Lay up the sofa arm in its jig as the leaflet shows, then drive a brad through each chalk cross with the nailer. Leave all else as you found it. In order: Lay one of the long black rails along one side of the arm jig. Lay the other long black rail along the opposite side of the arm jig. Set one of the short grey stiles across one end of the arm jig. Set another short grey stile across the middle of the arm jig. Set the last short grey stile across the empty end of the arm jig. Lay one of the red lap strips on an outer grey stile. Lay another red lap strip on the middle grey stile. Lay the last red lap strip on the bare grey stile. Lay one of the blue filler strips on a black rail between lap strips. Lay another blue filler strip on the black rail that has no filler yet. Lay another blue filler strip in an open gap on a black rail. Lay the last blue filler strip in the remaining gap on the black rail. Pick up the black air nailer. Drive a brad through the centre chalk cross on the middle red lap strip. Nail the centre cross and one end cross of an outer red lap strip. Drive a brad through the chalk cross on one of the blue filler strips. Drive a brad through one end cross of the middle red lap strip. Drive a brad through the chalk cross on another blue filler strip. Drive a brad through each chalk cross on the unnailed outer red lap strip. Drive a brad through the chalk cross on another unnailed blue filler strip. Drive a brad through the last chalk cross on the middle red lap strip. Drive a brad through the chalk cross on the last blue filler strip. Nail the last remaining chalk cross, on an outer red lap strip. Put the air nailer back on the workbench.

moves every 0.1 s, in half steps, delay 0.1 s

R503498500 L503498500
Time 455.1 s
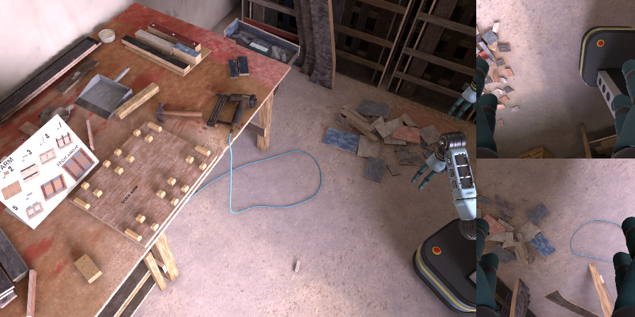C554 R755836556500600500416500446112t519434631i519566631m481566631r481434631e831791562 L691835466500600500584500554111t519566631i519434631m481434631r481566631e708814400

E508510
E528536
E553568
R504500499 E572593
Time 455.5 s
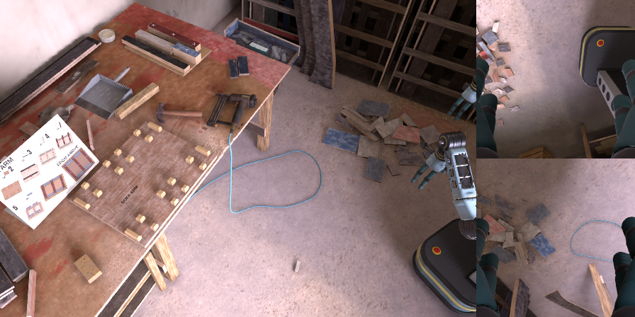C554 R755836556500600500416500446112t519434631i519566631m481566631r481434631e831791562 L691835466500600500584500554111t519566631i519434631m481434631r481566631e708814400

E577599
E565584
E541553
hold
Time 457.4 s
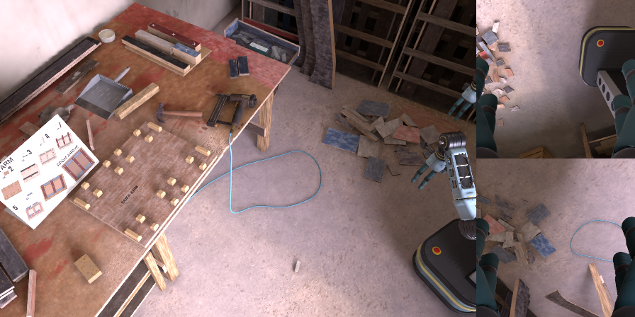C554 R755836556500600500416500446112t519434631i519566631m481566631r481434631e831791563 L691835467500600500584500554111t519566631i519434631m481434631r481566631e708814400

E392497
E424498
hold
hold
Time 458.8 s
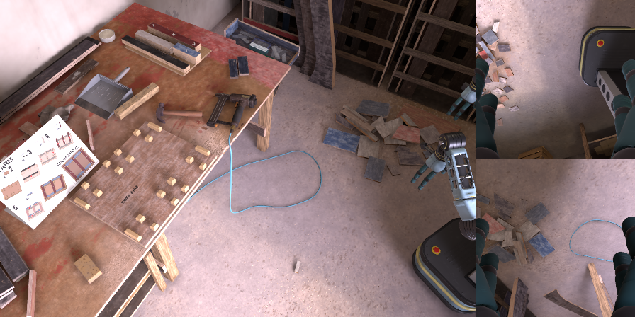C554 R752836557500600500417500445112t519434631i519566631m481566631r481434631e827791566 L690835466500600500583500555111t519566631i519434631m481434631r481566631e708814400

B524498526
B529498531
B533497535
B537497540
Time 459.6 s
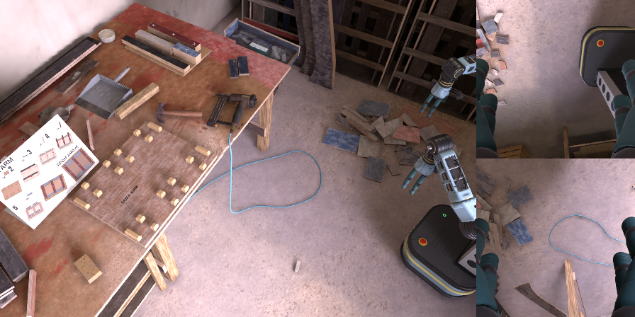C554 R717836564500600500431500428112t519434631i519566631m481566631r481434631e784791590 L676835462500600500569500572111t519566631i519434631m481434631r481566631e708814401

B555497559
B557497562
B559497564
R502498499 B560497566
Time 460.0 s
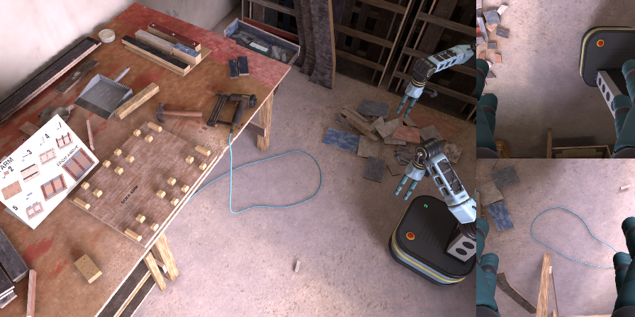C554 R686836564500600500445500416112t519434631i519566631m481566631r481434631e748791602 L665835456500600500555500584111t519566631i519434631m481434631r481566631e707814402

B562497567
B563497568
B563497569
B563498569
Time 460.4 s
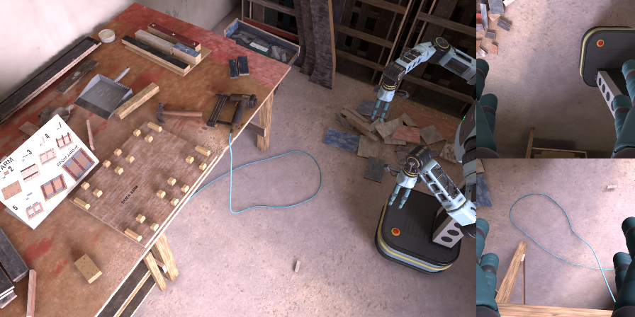C554 R653836557500600500463500407112t519434631i519566631m481566631r481434631e705791606 L654835447500600500537500593111t519566631i519434631m481434631r481566631e707814403

B563497568
B562497567
B560497566
B559497565
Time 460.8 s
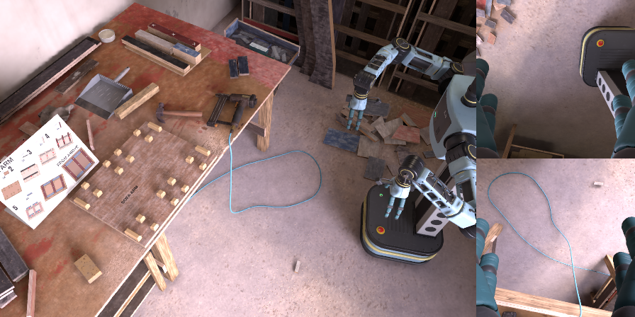C554 R622836543500600500483500401112t519434631i519566631m481566631r481434631e663791602 L646835435500600500517500599111t519566631i519434631m481434631r481566631e706814403

B557497562
B555497560
B552497556
B549497553
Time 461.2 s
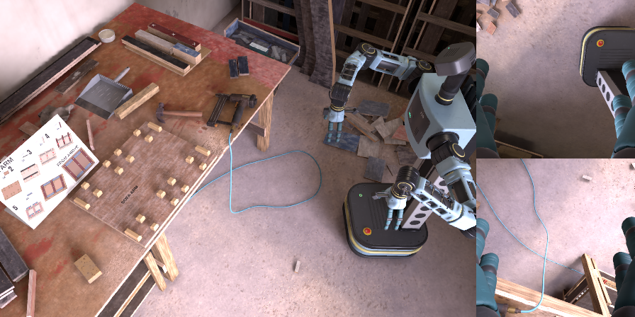C554 R597836525500600500502500400112t519434631i519566631m481566631r481434631e627791592 L640835424500600500498500600111t519566631i519434631m481434631r481566631e706814404

B545497549
B541497546
B537498541
B533498536
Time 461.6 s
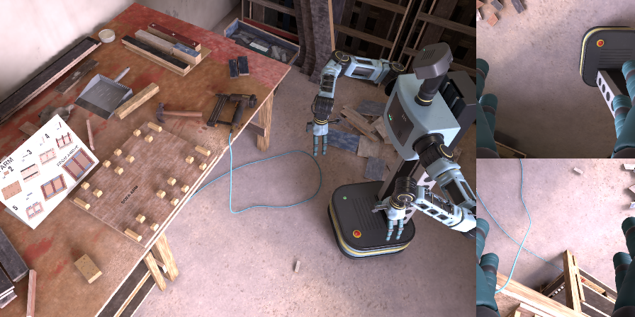C554 R580836508500600500516500401112t519434631i519566631m481566631r481434631e601791579 L637835414500600500483500599111t519566631i519434631m481434631r481566631e706814404

B529498531
B524497527
B519498521
B514499516
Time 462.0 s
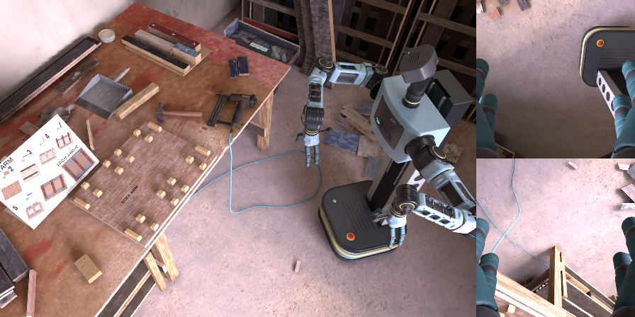C554 R570836497500600500525500403112t519434631i519566631m481566631r481434631e587791570 L636836408500600500475500597111t519566631i519434631m481434631r481566631e705814404

B510499510
hold
hold
hold
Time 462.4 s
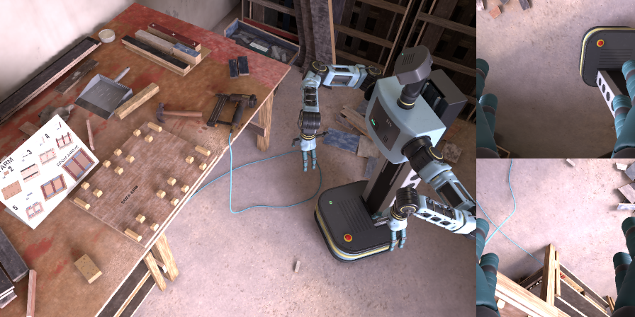C554 R568836493500600500528500404112t519434631i519566631m481566631r481434631e583791568 L636835407500600500472500596111t519566631i519434631m481434631r481566631e705814404

hold
hold
hold
hold
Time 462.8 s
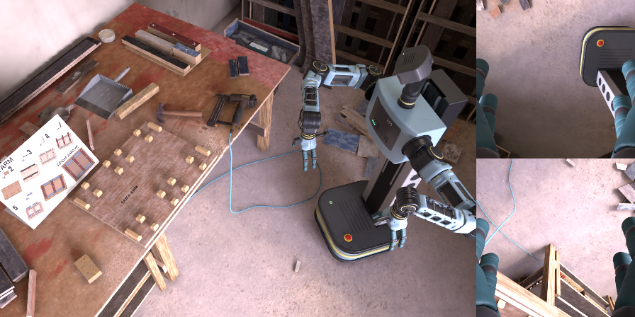C554 R568836494500600500528500404112t519434631i519566631m481566631r481434631e583791568 L636835407500600500472500596111t519566631i519434631m481434631r481566631e705814404

hold
R499500513500508500500t500503500i500497500m500497500r500503500
R495504524500518500500t500512500i500488500m500488500r500512500
R490508546500536500500t500512500
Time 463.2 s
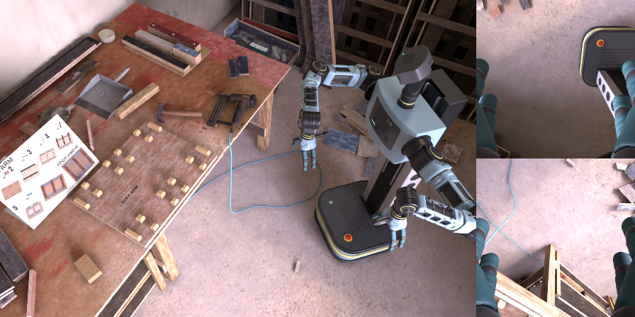C554 R568836494500600500525500403112t519436631i519564631m481564631r481436631e583792569 L636835407500600500472500596111t519566631i519434631m481434631r481566631e705814404

R484514566500552500500t500511500i500489500m500489500r500511500
R477516587500568500500t500511499i500490499m500490499r500510499
R474520599500578500500t500511500i500489500m500489500r500511500e497504591
R473520606500584500500t500505500i500489500m500489500r500511500e502504598
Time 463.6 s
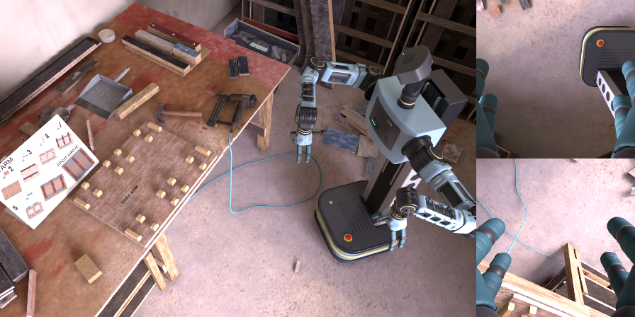C554 R565838505500600500496500400082t519452631i519550631m481550631r481450631e582793581 L636835407500600500472500596111t519566631i519434631m481434631r481566631e705814404

R474520608500586500500t500505500i500495500m500495500r500505500e507504595
R472520609500588500500i500496500m500496500r500504500e511508594
R472520609500588500500t500510499i500487499m500487499r500513499e516510589
R472522609500588500500t500501500i500498500m500498500r500502500e521508587
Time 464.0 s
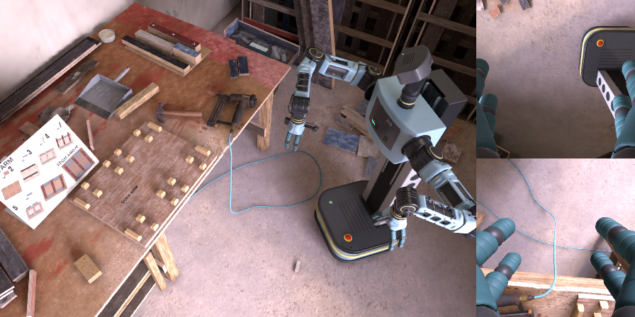C554 R560842522500600499449499414067t519459631i519542631m481542631r481458631e583794597 L636835407500600500472500596111t519566631i519434631m481434631r481566631e705814404

R472522609500588500500t500499500
R474522608499588498500
R474522608501586497500
R472522609502586499500
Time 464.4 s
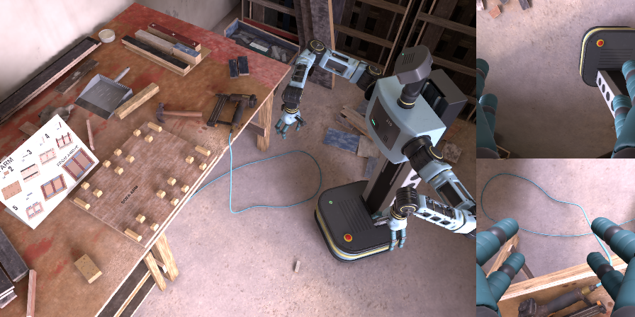C554 R555846539500600499414499449064t519460631i519540631m481540631r481460631e588796611 L636835407500600500472500596111t519566631i519434631m481434631r481566631e705814404

R472522609502586499500
R471522607500588500500
R471522607500588500500
R473522606500588500500e540512555
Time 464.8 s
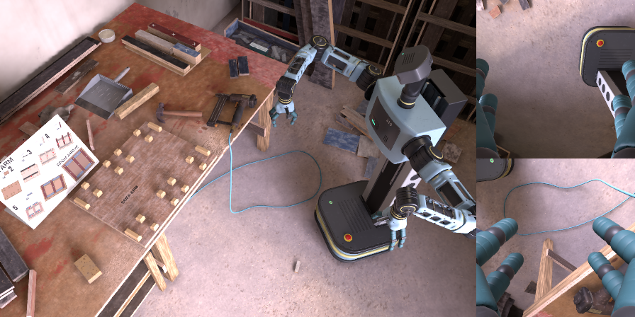C554 R550849557500600499400500496065t519460631i519540631m481540631r481460631e594799622 L636835407500600500472500596111t519566631i519434631m481434631r481566631e705814404

R474522608502588499500
R474520608502586499500
R472520609502586499500
R471520607501586502500
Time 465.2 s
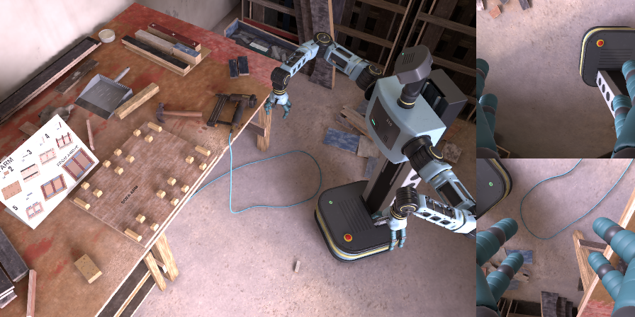C554 R545853574500600499410501544065t519460631i519540631m481540631r481460631e600802630 L636835407500600500472500596111t519566631i519434631m481434631r481566631e705814404

R471522607501588502500
R473522606503588501500
R473522606502586499500
R471522607502586499500
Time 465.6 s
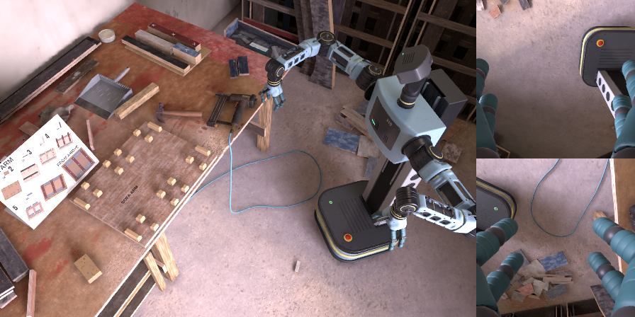C554 R540857592500600499442501582065t519460631i519540631m481540631r481460631e605805635 L636835407500600500472500596111t519566631i519434631m481434631r481566631e705814404

R471522607500586500500
R473522606500588500500
R473520606501588502500e510502507
R473520606503588501500
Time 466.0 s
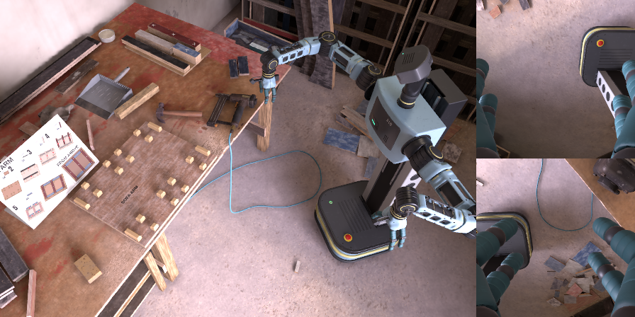C554 R535861609501600499488501599065t519460631i519540631m481540631r481460631e607806637 L636835407500600500472500596111t519566631i519434631m481434631r481566631e705814404

R473520606503586501500
R475520601503580501500
R477518591503574501500
R481514570501558502500
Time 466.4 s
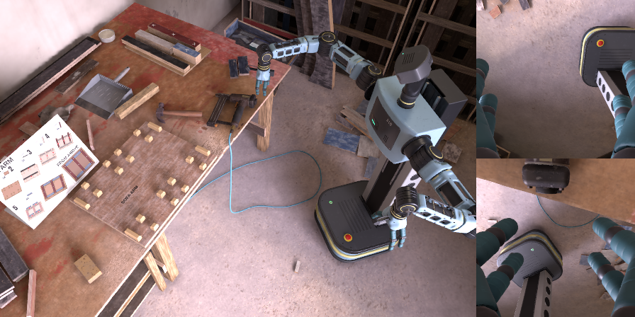C554 R531864626500600499535501594065t519460631i519540631m481540631r481460631e606807636 L636835407500600500472500596111t519566631i519434631m481434631r481566631e705814404

R486508548501540502500
R492504526501522502500
R499500512
hold
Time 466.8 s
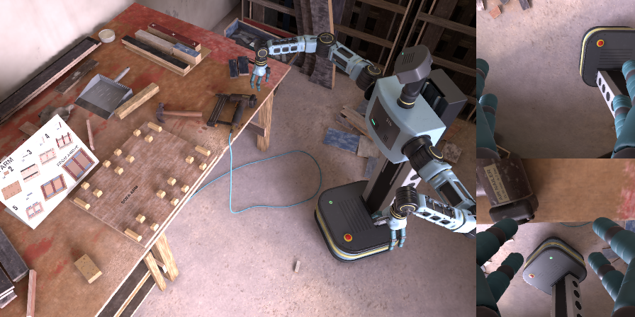C554 R528866634500600499556501583065t519460631i519540631m481540631r481460631e605807635 L636835407500600500472500596111t519566631i519434631m481434631r481566631e705814404

hold
hold
hold
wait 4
B501499500
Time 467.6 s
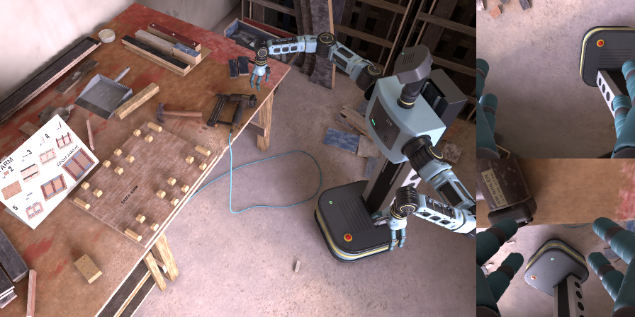C554 R528866634500600500556501583065t519460631i519540631m481540631r481460631e605807635 L636835407500600500472500596111t519566631i519434631m481434631r481566631e705814404

B504495500
B509490500
B515484500
B520479500
